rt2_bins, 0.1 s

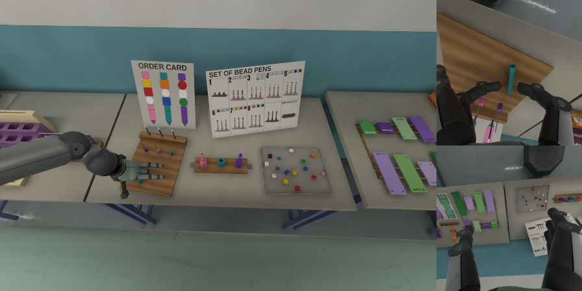R 392 -501 536, 0 0 -100, 0 100 0, 126, tips 0 -75 145, 23 74 147, 0 74 147, -23 74 147. L 397 334 50, 19 -3 -98, -21 97 -7, 24, tips 0 22 129, 23 -102 129, 0 -20 130, -23 -102 129. Base. Head 2 59. Camera 122 2 763, 52 2 -86, 4 -100 0

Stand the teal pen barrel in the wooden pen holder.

0 128 128 128 128 128 128 0 128 128 128 128 128 128 128 128 128 128 128 128 128 128 129 131 114 128 206 128 128 128 128 128 128 128 128 128 128 128 128 128 128 128 128 128
